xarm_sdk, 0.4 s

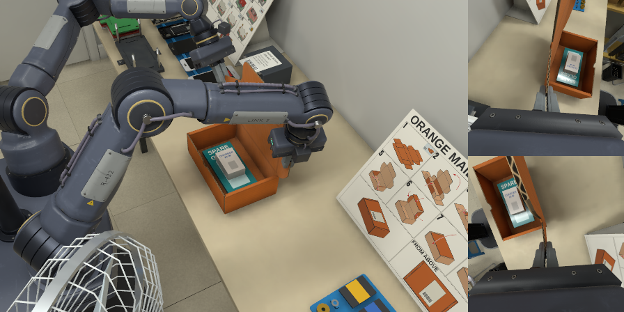R 582 -197 176, 3 20 -98, 97 -23 -1, 2. L 577 117 156, 14 -61 -78, -97 -24 1, 3. Base. Camera 149 -735 977, 31 57 -76, 90 -44 3
right.set_servo_cartesian([581.7, -196.8, 175.8, -179.2, -11.9, 76.7])
right.set_gripper_position(18)
left.set_servo_cartesian([577.5, 117.4, 156.1, 179.1, -38.9, -75.5])
left.set_gripper_position(20)
base.move(0.0, 0.0, 0.0)

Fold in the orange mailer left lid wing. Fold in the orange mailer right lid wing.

right.set_servo_cartesian([557.7, -185.7, 175.4, -180.4, -12.1, 48.7])
right.set_gripper_position(29)
left.set_servo_cartesian([550.6, 104.0, 155.4, 180.5, -39.3, -48.2])
left.set_gripper_position(28)
base.move(0.1, -0.1, 0.0)
